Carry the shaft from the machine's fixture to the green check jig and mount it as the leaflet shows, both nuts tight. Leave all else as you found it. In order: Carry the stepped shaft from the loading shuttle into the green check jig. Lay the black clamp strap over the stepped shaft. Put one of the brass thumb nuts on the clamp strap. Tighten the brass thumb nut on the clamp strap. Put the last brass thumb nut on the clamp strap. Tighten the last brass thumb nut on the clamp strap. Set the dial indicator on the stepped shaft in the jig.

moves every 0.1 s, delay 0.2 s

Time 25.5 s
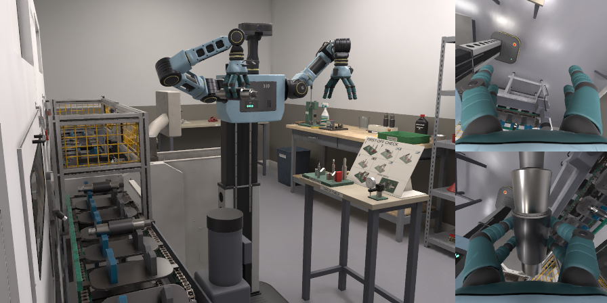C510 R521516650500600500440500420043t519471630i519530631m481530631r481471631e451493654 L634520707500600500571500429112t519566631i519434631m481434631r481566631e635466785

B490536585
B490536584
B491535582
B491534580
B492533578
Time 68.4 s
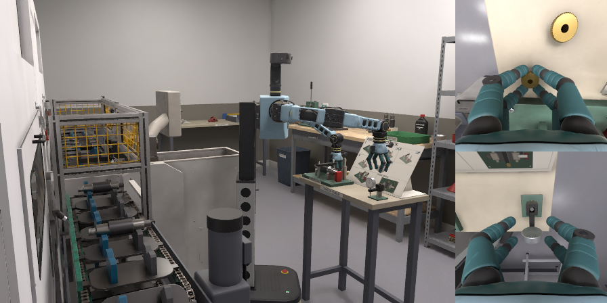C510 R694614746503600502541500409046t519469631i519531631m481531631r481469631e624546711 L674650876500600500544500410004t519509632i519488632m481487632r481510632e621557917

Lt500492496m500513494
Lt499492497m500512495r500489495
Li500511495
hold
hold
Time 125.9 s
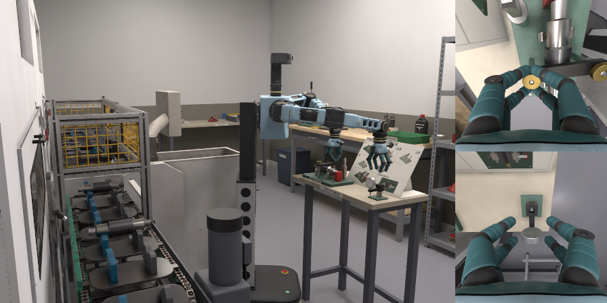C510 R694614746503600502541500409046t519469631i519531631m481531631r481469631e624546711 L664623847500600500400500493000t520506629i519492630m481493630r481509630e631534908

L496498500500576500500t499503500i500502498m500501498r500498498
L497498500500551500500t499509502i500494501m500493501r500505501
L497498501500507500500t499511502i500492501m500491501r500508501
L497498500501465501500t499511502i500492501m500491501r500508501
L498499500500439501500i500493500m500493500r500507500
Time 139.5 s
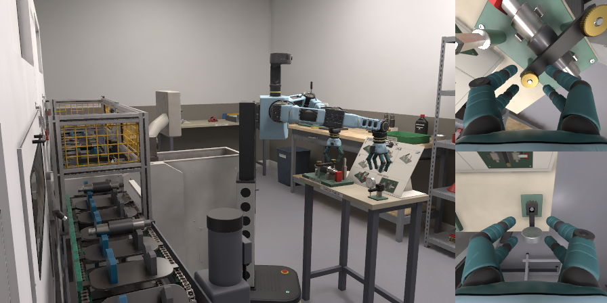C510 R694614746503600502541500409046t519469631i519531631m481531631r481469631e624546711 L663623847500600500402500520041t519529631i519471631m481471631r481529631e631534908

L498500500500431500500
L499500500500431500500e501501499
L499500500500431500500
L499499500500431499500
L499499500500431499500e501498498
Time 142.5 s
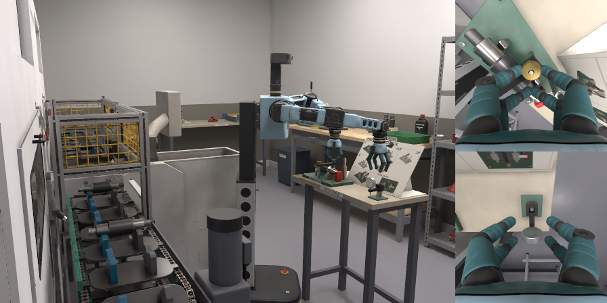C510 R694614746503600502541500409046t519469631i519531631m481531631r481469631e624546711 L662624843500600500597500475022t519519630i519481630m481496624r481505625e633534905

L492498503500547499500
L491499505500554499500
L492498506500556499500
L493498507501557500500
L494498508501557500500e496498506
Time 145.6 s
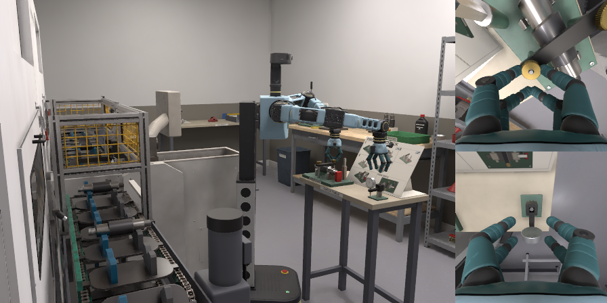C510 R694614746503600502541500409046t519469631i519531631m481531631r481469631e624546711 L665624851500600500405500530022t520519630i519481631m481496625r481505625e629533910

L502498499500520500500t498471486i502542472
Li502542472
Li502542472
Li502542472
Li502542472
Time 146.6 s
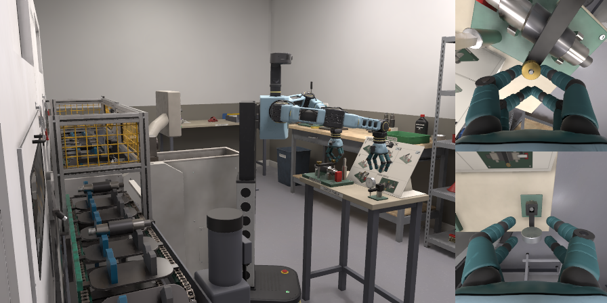C510 R694614746503600502541500409046t519469631i519531631m481531631r481469631e624546711 L666624851500600500420500561022t519519630i519481631m481496625r481505625e630534909

L501498498500523500500i503542472
L500498499500514500500i503542472
Li503542472
Li503542472
Li503542472
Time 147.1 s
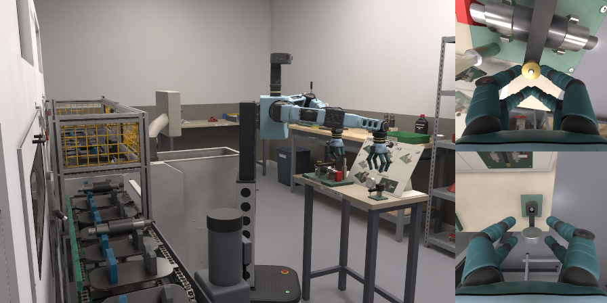C510 R694614746503600502541500409046t519469631i519531631m481531631r481469631e624546711 L667624850500600500442500581022t519519630i519481631m481496625r481505625e631534908

Li503542472
Lt499485494i502524489m500513492r500486492
Lt500501500i500501500m500499500r500499500
Lt500502500i500498500m500498500r500502500
Lt500504500i500496500m500496500r500504500
Lt500509500i500492499m500487502r500514502
Lt499510501i500491500m500483504r500516504
L499500500t499505500i500495500m500483504r500516504
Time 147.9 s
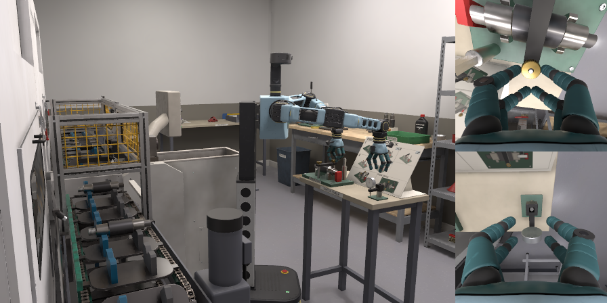C510 R694614746503600502541500409046t519469631i519531631m481531631r481469631e624546711 L667623850500600500443500582032t519524630i519476631m481490626r481510626e631534908

Lt499501500m500488503r500512503
R499508500 L499497500m500493502
R501524500 L499490500m500496501e500495499
R501539500 L499481501500498500500m500497501r500502501e497490502
R501547500 L498473504500495500500e494487505
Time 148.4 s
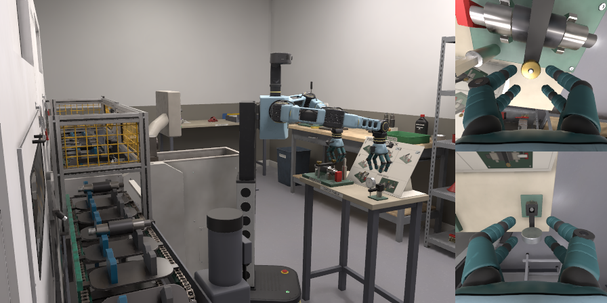C510 R694615746503600502541500409046t519469631i519531631m481531631r481469631e624547711 L667623850500600500443500582042t518529631i519471631m481473630r481527630e631534908

R499549500 L497471512500489500500r500501500
R499547500 L495476523500484500500r500501500
R498541500 L493483534500479500500
R498532501 L493488541500477500500e473508529
R498521501 L493491545500476500500
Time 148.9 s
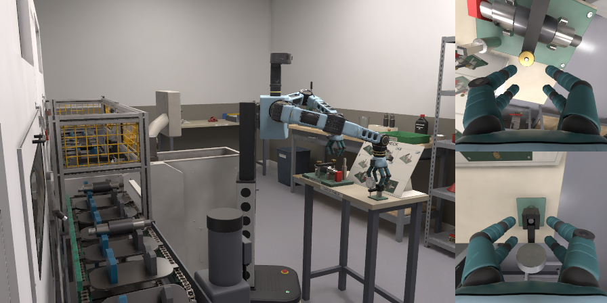C510 R695635746503600502541501409046t519469631i519531631m481531631r481469631e626556717 L666613856500600500432500573042t518529631i519471631m481471631r481529631e625530914

L492492547500476501500
Rt500505500i500495500m500495500r500504501 L492493547500476500500t500512500i500488500m500487500r500513500
R499501499 L492493547501476500500t500519500i500481500m500480500r500520500
Rt500505500i500495500m500495500r500504500 L492493546501476500500i500482500
Rt500505500i500495500m500495500r500505500 L492493546501476500500t500510500
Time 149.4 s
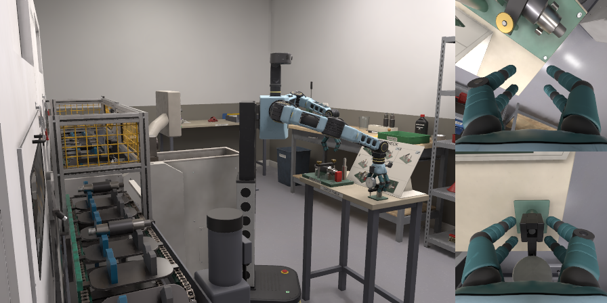C510 R695641746503600502541500409040t519472631i519529631m481529631r481471631e626559718 L664610874500600499412501547059t518539631i519463631m481463631r481537631e611534926

Rt500505500i500495500m500495500r500505500 L492494546500476501500
Rt500506500i500495500m500495500r500505500 L492493547500476501500
Rt500506500i500495500m500495500r500505500 L493494539501480500500
Rt500506500i500495500m500495500r500505500 L495496525501487500500
Rt500500499i500499500m500495500r500505500
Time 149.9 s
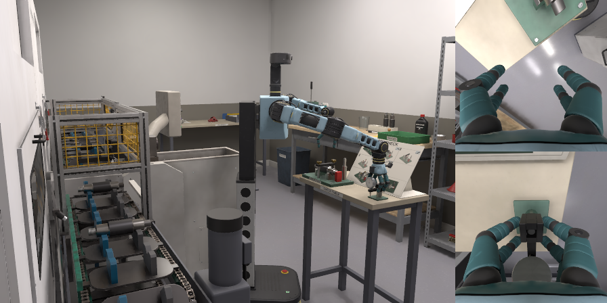C510 R695641746503600502541500409028t519479631i519523631m481522631r481477631e626559718 L661608892500600499401500516080t518549631i519452631m481452631r481548631e597539933

Rt500499499m500495500r500505500
Ri500499499m500495500r500505500
Rm500495500r500505500
Rm500495500r500505500
Rm500500499r500505500
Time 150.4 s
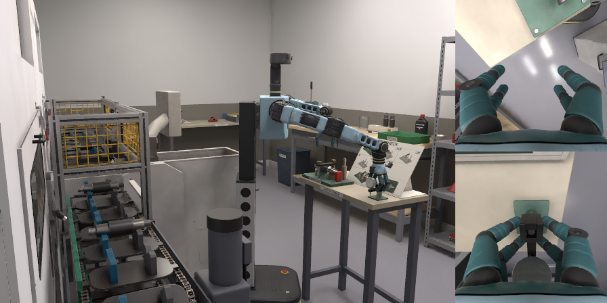C510 R695641746503600502541500409029t519478631i519523631m481516631r481484631e626559718 L661607895500600500401500510080t518549631i519452631m481452631r481548631e595539934

Ri500498499m500498499r500502499
R499499499t500512496i500481494m500481492r500517492
Rt500523490i500466483m500466480r500532480
Rt500529485i500457474m500459470r500540470
Ri500459474m500460471
Rt500527486r500539471
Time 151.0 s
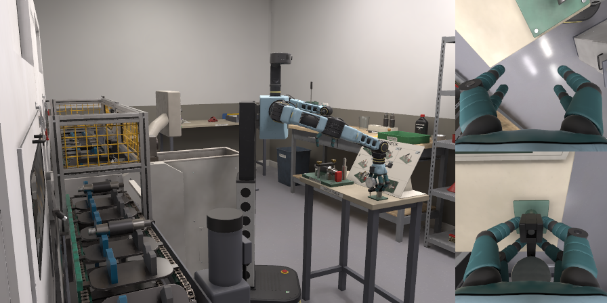C510 R695641746503600502541500409024t519480630i519520630m481513631r481487631e626559718 L661607895500600500401500511080t518549631i519452631m481452631r481548631e595539934

hold
R498497499
R498492499
R498485499
R498474499
R498462499
R498449499
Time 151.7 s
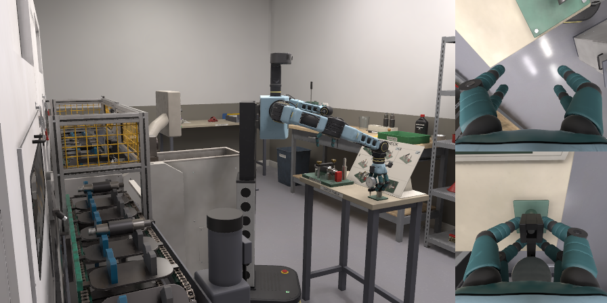C510 R695639746503600502541500409023t519481630i519520630m481513631r481488630e626557717 L661607895500600500401500511080t518549631i519452631m481452631r481548631e595539934

R498439503
R494439517500500501500
R489444534
R483457551499500502500
R480469563
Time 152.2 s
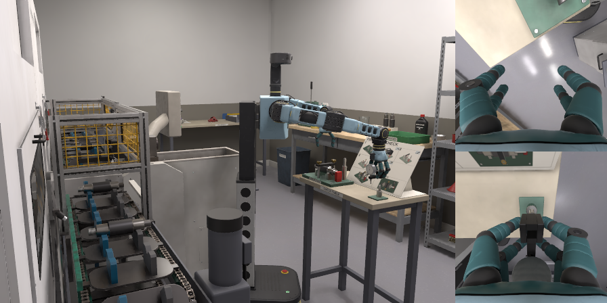C510 R695621747504600502541500409023t519481630i519520630m481513631r481488630e624550713 L661607895500600500401500511080t518549631i519452631m481452631r481548631e595539934

R478478569
R477482571 L499499500
R477484571500500502500e516492534
R476485571e516491538
R477486571
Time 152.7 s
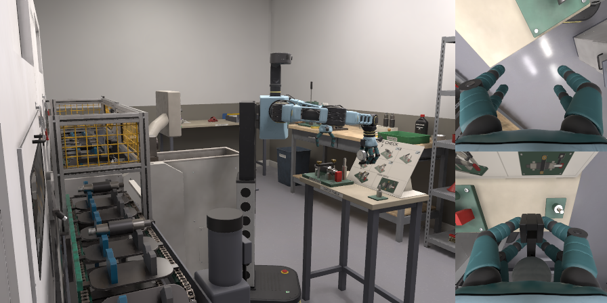C510 R687608773503600501541500409023t519481630i519520630m481513631r481488630e630544722 L661607895500600500401500511080t518549631i519452631m481452631r481548631e595539934

R476486571
R477486571
R477485570500500501500
R477485570
R477486567
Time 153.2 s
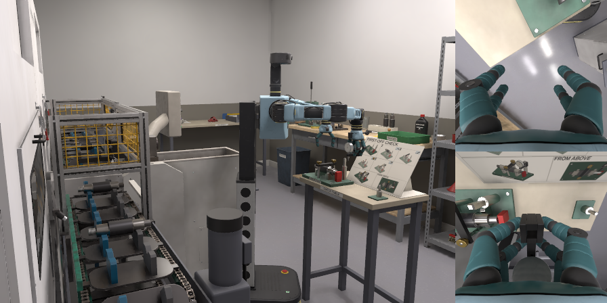C510 R679603802502600501541500409023t519481629i519520630m481513631r481488630e635541739 L661607895500600500401500511080t518549631i519452631m481452631r481548631e595539934

R481495553
R487504536
R492507518
hold
hold
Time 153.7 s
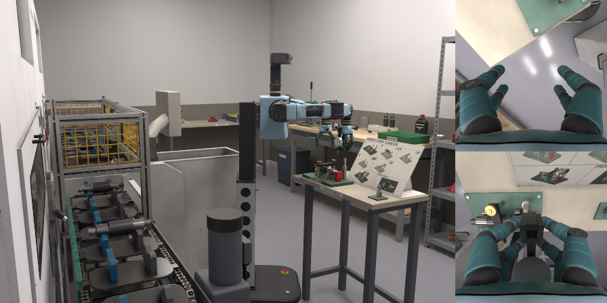C510 R672601823501600500541500409023t519481629i519520630m481513631r481488630e636541755 L661607896500600500401500511080t518549631i519452631m481452631r481548631e596539934

hold
hold
hold
R499509500500499501500
R499519500
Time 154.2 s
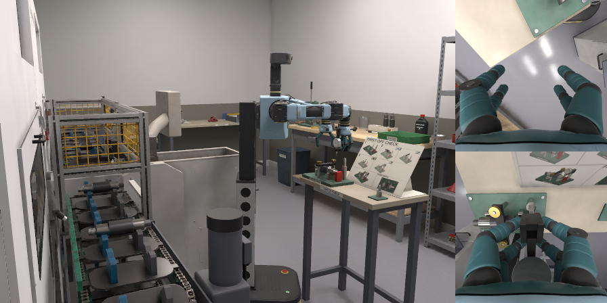C510 R671602825501600501541500409023t519481629i519520630m481513631r481488630e636542756 L661607895500600500401500511080t518549631i519452631m481452631r481548631e596539934

R499526500t500526487m500460470r500538472
R499525499
R499520499
R498515499
R498513499
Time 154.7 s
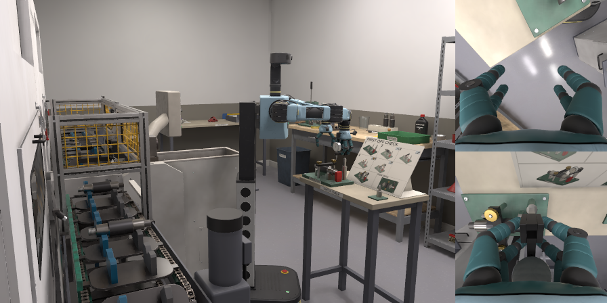C510 R671609826500600500541500409023t519481630i519520630m481513631r481488630e636545758 L661607895500600500401500511080t518549631i519452631m481452631r481548631e596539934

R498514499
R498517499
R498519499
R498519500
R498519500
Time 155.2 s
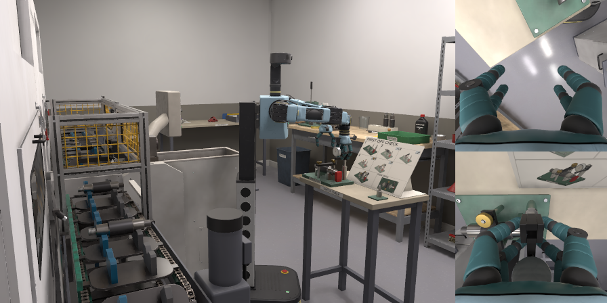C510 R671616825500600500541500409023t519481629i519520630m481513631r481488630e635549758 L661607895500600500401500511080t518549631i519452631m481452631r481548631e596539934

R498516499
R498513499
hold
R498503500
Rt500526488i500458473
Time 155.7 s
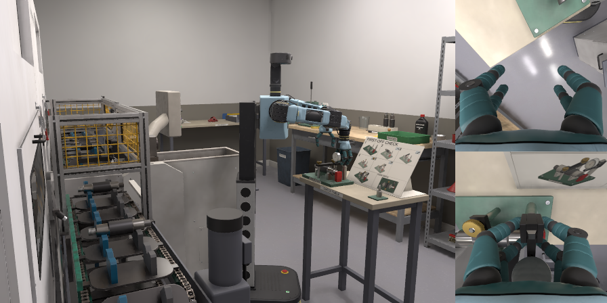C510 R671624825500600500541500409023t519481629i519520630m481513631r481488630e635553759 L661607895500600500401500511080t518549631i519452631m481452631r481548631e595539934

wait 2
R498500499500500500500t500514495i500476490m500477488r500522489
Rt500500499i500501500m500501500r500501500
Rt500498500i500502500m500502500r500498500
Rt500496500i500504500m500504500r500496500
Rt500489501i500509500m500515500r500484500
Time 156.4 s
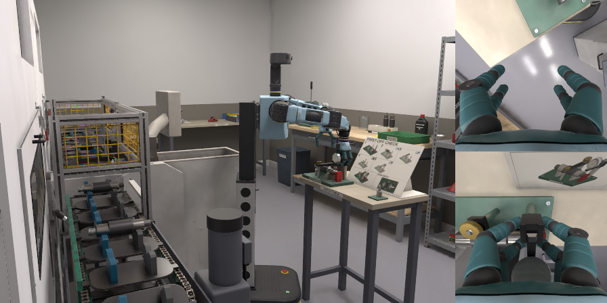C510 R671625826500600500541500409027t519480629i519523631m481515631r481486631e635553760 L661607895500600500401500511080t518549631i519452631m481452631r481548631e596539934

R499500499t500488501i500510500m500517500r500483500
Rt500494501i500507500m500513500r500487500
Ri500501500m500505500r500494500
R499496499
R499490499
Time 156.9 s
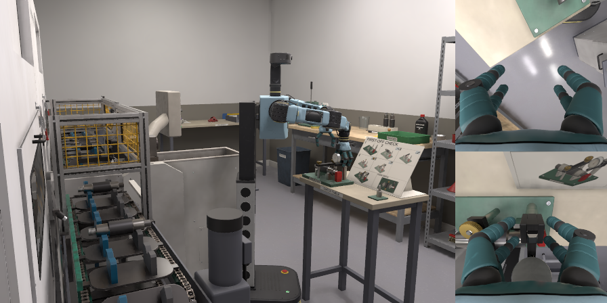C510 R671625826500600500541500409046t519470631i519532631m481531631r481470631e635553760 L661607895500600500401500511080t518549631i519452631m481452631r481548631e596539934

R499480499
R499469499
R499461495
R501458488
R503458476t500488500i500512500m500512500r500488500
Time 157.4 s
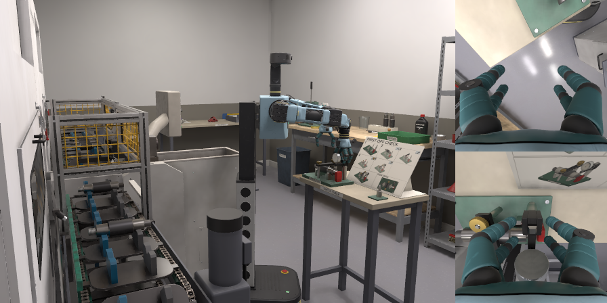C510 R671619826500600500541500409044t519470631i519530631m481530631r481470631e635551759 L661607895500600500401500511080t518549631i519452631m481452631r481548631e596539934

R507460462t500481500i500518500m500518500r500481500
R510462451i500517500m500517500r500483500
R511463445
R512464442t500497500
R512463442
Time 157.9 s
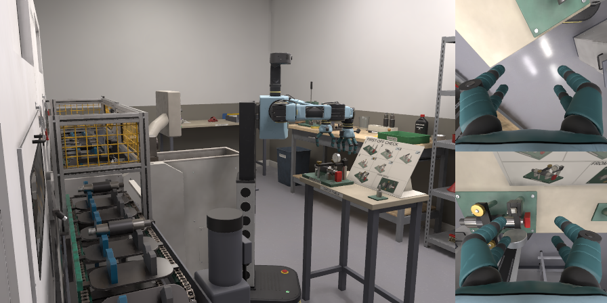C510 R674603814501600501541500409076t519453631i519545631m481546631r481454631e636542748 L661607895500600500401500511080t518549631i519452631m481452631r481548631e596539934

R510470451
R506480469
R502490484
hold
R499499498
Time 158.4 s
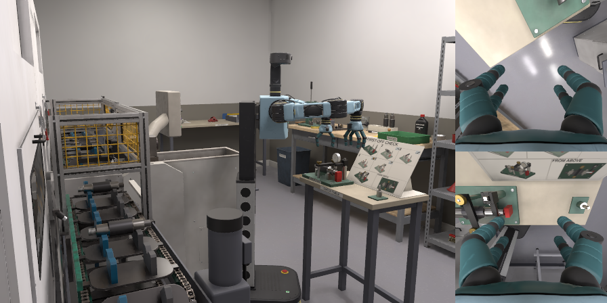C510 R678591796501600501541501409081t519451631i519548631m481548631r481452631e634537733 L661607895500600500401500511080t518549631i519452631m481452631r481548631e595539934

hold
hold
hold
R498500498
R499500498
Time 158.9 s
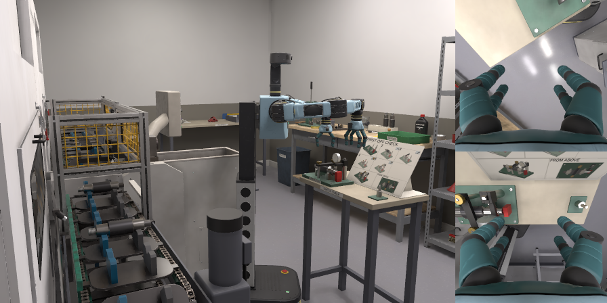C510 R678591795500600500541500409081t519451631i519548631m481548631r481452631e634536732 L661607895500600500401500511080t518549631i519452631m481452631r481548631e595539934

R499500498
R499500498
hold
hold
hold
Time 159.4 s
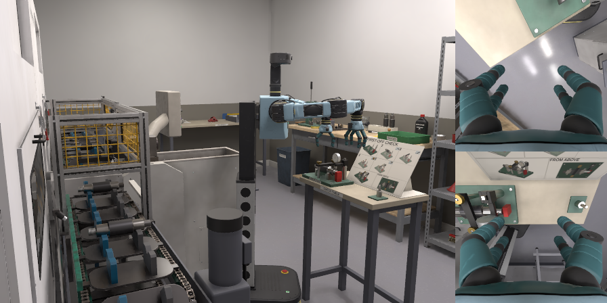C510 R679591795500600500541500409081t519451631i519548631m481548631r481452631e633536732 L661607895500600500401500511080t518549631i519452631m481452631r481548631e596539934

done
